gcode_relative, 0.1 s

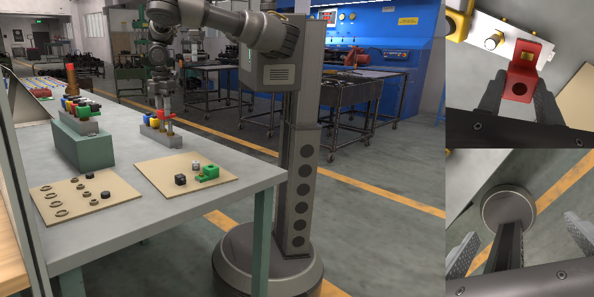R 334 -194 1163, 0 0 -100, 0 -100 0, 110. L 470 110 984, -1 0 -100, -66 75 1, 35. Base. Camera 394 1306 1253, -12 -94 -33, -99 13 0

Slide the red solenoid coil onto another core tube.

T2 G91 G1 X2.2 Y-13.0 Z0.0 A-0.1 B-0.1 C-2.4 S25.6
